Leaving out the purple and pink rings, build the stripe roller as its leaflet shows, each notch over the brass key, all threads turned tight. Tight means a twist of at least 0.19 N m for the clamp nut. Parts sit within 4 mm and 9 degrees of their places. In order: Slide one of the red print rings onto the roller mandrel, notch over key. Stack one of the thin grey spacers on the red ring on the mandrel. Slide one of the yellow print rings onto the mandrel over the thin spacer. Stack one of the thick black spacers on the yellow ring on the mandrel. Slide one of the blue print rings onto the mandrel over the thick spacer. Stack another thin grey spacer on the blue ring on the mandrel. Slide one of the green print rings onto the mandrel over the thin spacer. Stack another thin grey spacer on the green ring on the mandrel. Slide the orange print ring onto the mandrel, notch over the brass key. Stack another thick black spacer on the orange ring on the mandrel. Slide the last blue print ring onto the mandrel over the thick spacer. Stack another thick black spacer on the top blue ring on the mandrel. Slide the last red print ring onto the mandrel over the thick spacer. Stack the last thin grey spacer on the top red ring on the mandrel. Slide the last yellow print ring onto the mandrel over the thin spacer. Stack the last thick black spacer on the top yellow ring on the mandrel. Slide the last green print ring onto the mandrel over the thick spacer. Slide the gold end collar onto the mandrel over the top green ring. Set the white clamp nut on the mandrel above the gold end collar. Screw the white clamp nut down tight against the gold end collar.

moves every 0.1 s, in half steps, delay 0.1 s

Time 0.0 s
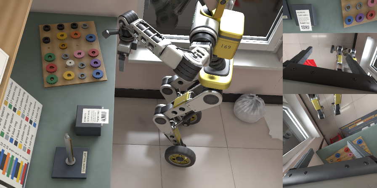C551 R531749592500600500478500402110e563708656 L506761502500600500522500598110e560715455

hold
B500500502
B500500508
B500500515
B500500523
B500500531
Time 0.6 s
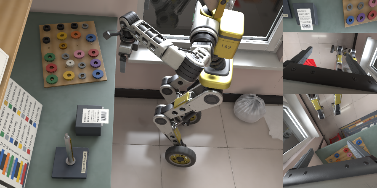C551 R531749591500600500480500402110e561708655 L507761500500600500520500598110e563715454

L501500497 B500500539
R499500498 B500500546
B500500552
B500500558
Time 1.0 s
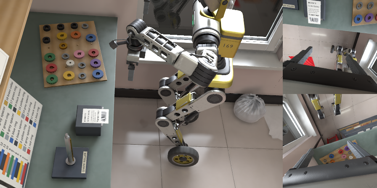C551 R528749581500600500491500400110e551708648 L515761488500600500509500600110e575715449

B500500563
B500500568
B500500573
L502500499 B500500577
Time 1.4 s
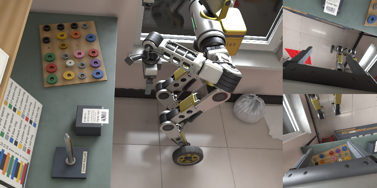C551 R526749566500600500509500400110e537708636 L531761472500600500490500600110e597715444

R502500499 B500500580
B500500582
B500500584
B500500585
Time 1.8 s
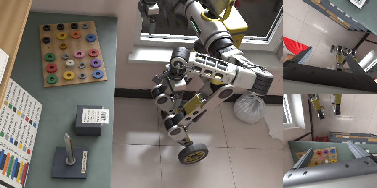C551 R529749543500600500535500406110e519708610 L559761454500600500464500593110e634715445

B500500585
B500500585
B500500584
B500500581
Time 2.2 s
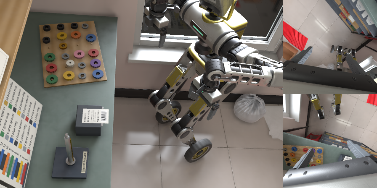C551 R536749525500600500555500417110e512708592 L584761444500600500445500583110e656715451

B500500578
B500500575
B500500571
B500500567
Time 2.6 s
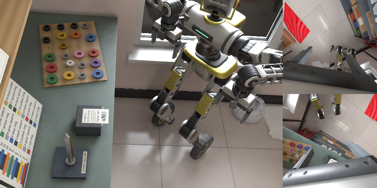C551 R548749509500600500573500432110e509708568 L613761441500600500427500568110e681715465

B500500561
B500500555
L498500501 B500500549
B500500542
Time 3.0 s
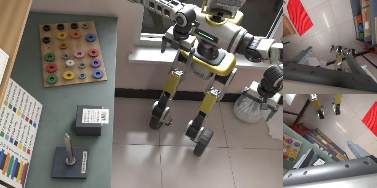C551 R559749498500600500584500446110e510708549 L636761444500600500415500553110e698715479

B500500535
R498500501 B500500528
L499500498 B500500520
B500500512
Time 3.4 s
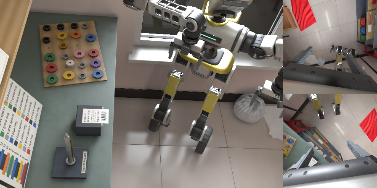C551 R567749492500600500590500456110e512708538 L649761447500600500410500544110e707715489

L497500499 B501500504
B507500496
B517500488
B530500481
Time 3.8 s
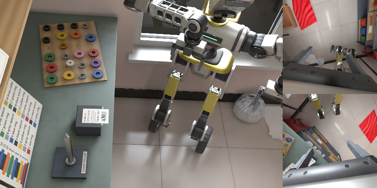C551 R568749491500600500591500458110e512708535 L650761447500600500409500542110e708715490

B541499475
R497502497 B551498469
L497500499 B558498464
B563498460
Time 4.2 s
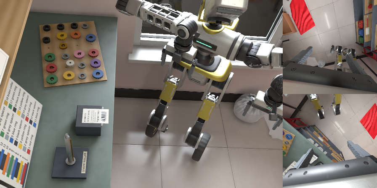C551 R555749480500600500587500451110e503708528 L635761430500600500413500548110e695715469

B565498458
B566497458
L498500501 B565497459
B561498461
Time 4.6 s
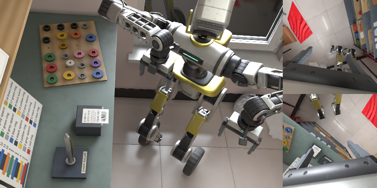C551 R532749463500600500581500441110e486708518 L605761404500600500419500559110e669715435

B555498465
B547498470
B538499476
B527500483
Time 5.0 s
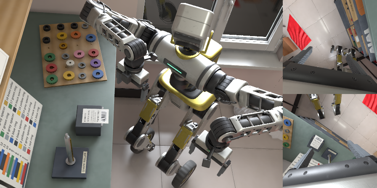C551 R510749451500600500574500433110e471708510 L576761384500600500426500567110e644714409

L504498500 B514500490
hold
R503498503 L503498503
hold
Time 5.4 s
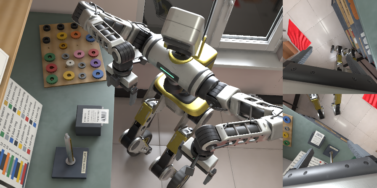C551 R503749447500600500572500430110e466708508 L567761379500600500428500570110e635714401

hold
hold
hold
R487510516503508497460 L503500501
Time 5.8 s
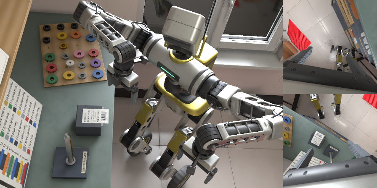C551 R504749448500600500572500430110e466708508 L567761379500600500428500570110e636715401

R471524534506518493460 L504500505
R452536551507526491460 L507500510
R444542561509530490488 L510500513
R442548567510534487500e460538580 L514500513
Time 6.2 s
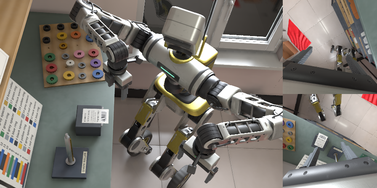C551 R498754454504600503563499423069e461711514 L568761380500600500428500570110e637715401

R440548569509536485500e467540586 L516500517
R440546569509536485500 L520500522
R440546569507536486500 L523500523
R440548567507534486500 L523500523
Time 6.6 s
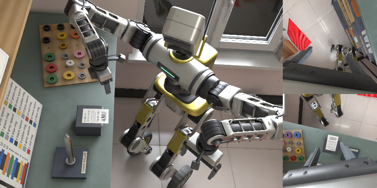C551 R485764468516598507541499409065e453721532 L572761384500600500428500569110e641718402

R440548567504534485500 L524500525
R442546567504534485500 L524500525
R442546567504536485500e511550587 L524500525
R439546565502536484500e520544581 L523500523
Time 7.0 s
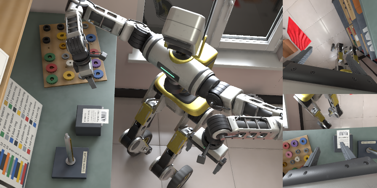C551 R472774483529596504517499401065e451734551 L577761389500600500428500570110e646723403

R438546564500534485500e523546575 L523500523
R438546564500534485500 L520500522
R438546564500536485500 L517500519
R437546566498536486500 L515500515e511510506
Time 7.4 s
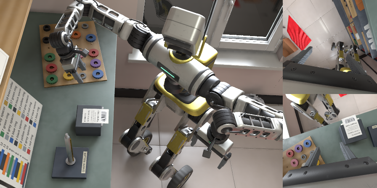C551 R459784497540591496490500400065e456744568 L582761394500600500428500570110e649729403

R437546566496534486500 L514500513e512506508
R436546564496534486500 L508500509e507502506
R434548563494536485500 L505500507e504500505
R434548565494536485500 Le503500503
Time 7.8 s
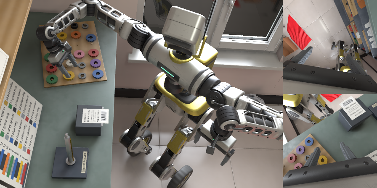C551 R446794511547586482465500406065e462751579 L584761396500600500428500570110e651731404

R435548567493534488500
R436548564493534488500
R435546563493534488500
R439544561491534489500
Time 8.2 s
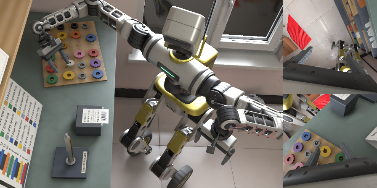C551 R432804525549579464442500419065e466754582 L585761397500600500428500570110e652731405

R444540557490530491500
R453534547493524494500
R465524535496518495500
R477516523497514497500
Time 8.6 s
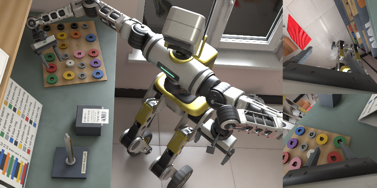C551 R420812537545573449425500433065e463754580 L584761397500600500428500570110e652731405

R485512515497510499500
R491508508
R493504505499502498500
hold
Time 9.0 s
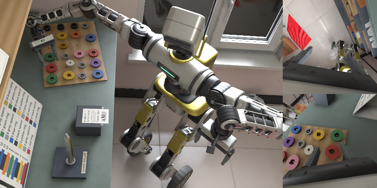C551 R416815540543571444421500439065e461754577 L585761397500600500428500569110e652731405

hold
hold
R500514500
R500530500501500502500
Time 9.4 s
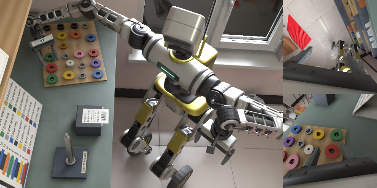C551 R416815541543570443420500440065e461754576 L585761397500600500428500569110e652731405

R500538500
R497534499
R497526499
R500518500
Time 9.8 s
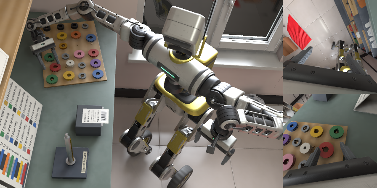C551 R416822540543571444420500440065e459755574 L585761397500600500428500569110e652731405

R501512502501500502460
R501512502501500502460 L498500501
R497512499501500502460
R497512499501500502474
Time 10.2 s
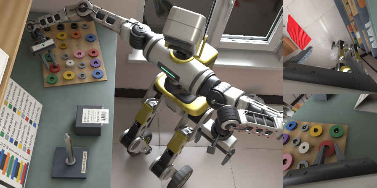C551 R416823540543570443420500439026e458755573 L585761397500600500428500570110e652731405

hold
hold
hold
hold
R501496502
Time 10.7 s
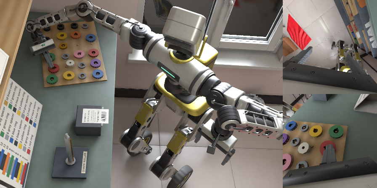C551 R416823540543570443420499439000e458756573 L585761397500600500428500570110e652731405

R501478502503500501540
R506466499502500499540
R513468499500500500540
R512478497500500500534
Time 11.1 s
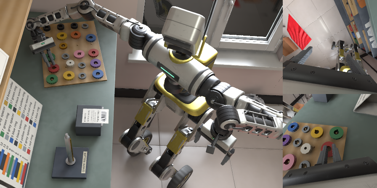C551 R416819540543571444420500439031e460755576 L585761397500600500428500569110e652731405

R510486498
R508490499
hold
hold
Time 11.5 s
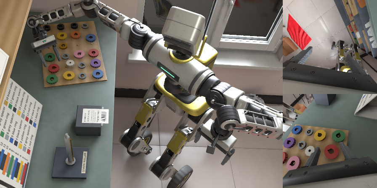C551 R419815540543571444421500439065e463754580 L585761397500600500428500569110e652731405

hold
R502514499
R504528500500502500500
R505536502
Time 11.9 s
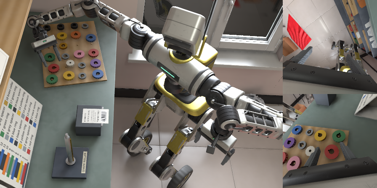C551 R419817540543571444420500439065e463755579 L585761397500600500428500569110e652731405

R503536501
R500528500
R500518500
hold
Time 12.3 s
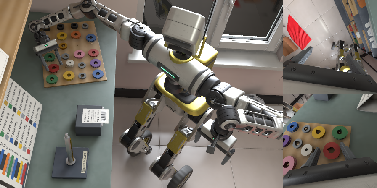C551 R420823540542571444420500440065e462755578 L585761397500600500428500569110e652731405

hold
hold
R500500500500500500460
R500500500500500500460
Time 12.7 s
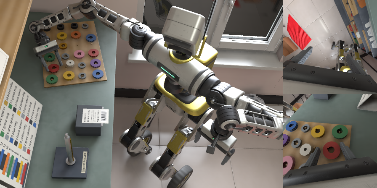C551 R420824540542571443420500440064e462755578 L585761397500600500428500569110e652731405

R500500500500500500460
R500500500500500500490
R500500500500500500490
R500500500500500500490
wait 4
R499476498
R502450490
R509434466
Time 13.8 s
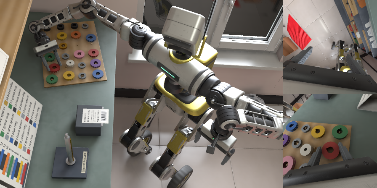C551 R419823540542571444420500440054e462755578 L584761397500600500428500569110e652731405

R516430441500502500500
R522436421
R526446408499504498500
R526454404497504499500
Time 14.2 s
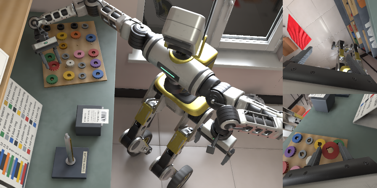C551 R423809529541571444419500441054e467755583 L585761397500600500428500569110e652731405

R527456401498504501500
R527458401500504500500
R528458403499504498500
R526458404497504499500
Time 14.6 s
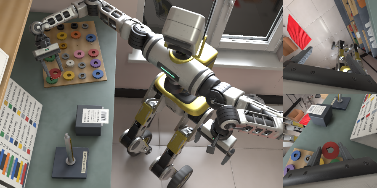C551 R428799508540571442418500443054e465754582 L585761397500600500428500569110e652731405

R526456404498504501500
R527456401500504500500
R527458401500504500500
R526460404500504500500
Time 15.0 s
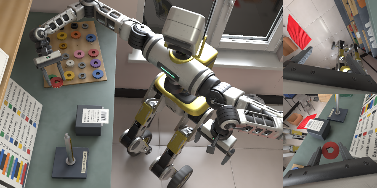C551 R434790487538571441416500445054e460751575 L585761397500600500428500569110e652731405

R526458404498504501500e470476445
R528456403498504501500e474466444
R528456403500504500500e473470438
R526458404500504500500e476474434
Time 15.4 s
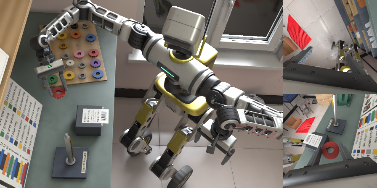C551 R440781467537571440415500448054e453746564 L585761397500600500428500569110e652731405

R525460402499504498500e479470426
R525458402498504501500e485468424
R526456404498504501500e489466420
R528460403500504500500
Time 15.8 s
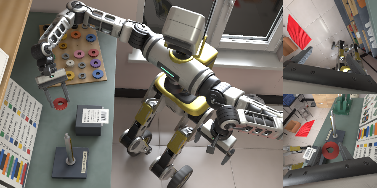C551 R446772446535571439413500450054e449740548 L585761397500600500428500570110e652731405

R527466401500504500500
R524474405498504501500
R524484414
R519496433500502500500
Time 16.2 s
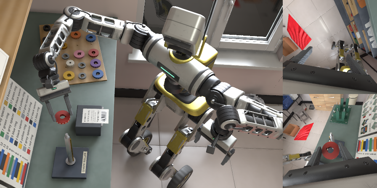C551 R452765425534571438412500452054e448734529 L585761397500600500428500569110e652731405

R515504448500502500500
R509506466
R506504478
R503502488
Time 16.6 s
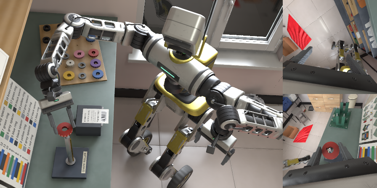C551 R455765413533571438412500453054e450733518 L585761397500600500428500569110e652731405

R501502493
hold
R499500498
hold
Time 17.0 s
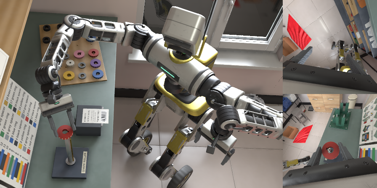C551 R455765411533571438412500453054e450733516 L585761397500600500428500569110e652731405

hold
hold
hold
R501500502
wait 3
R504508498
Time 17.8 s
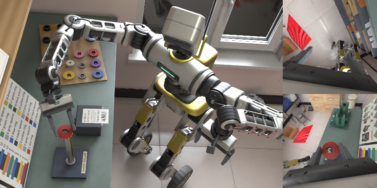C551 R456765411533571438412500453054e450733516 L585761397500600500428500569110e652731405

R506516499
R504520500
R502516499
R500510500
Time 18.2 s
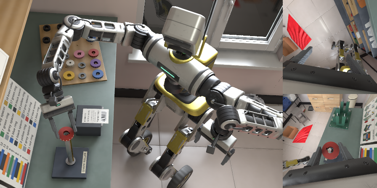C551 R456768411533571438412500453054e450734517 L585761397500600500428500569110e652731405

hold
R500500500
hold
R500502500
R502512499
R504522498
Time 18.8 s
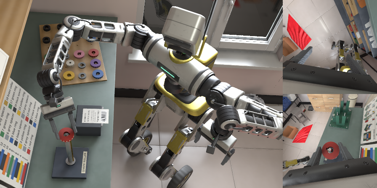C551 R456769411533571438412500453054e450735517 L585761397500600500428500569110e652731405

R502526499
R500526500
R500524500
R500518500e500502504
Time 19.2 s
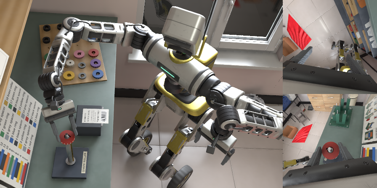C551 R457774411533571438412500453054e449737517 L585761397500600500428500569110e652731405

R500510500e501498502
R500502500
hold
hold
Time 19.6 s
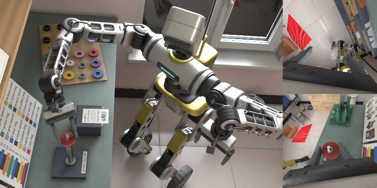C551 R457777411533571438412500453054e449737517 L585761397500600500428500569110e652731405

R500520500
R500544500
R500570500
R500586500
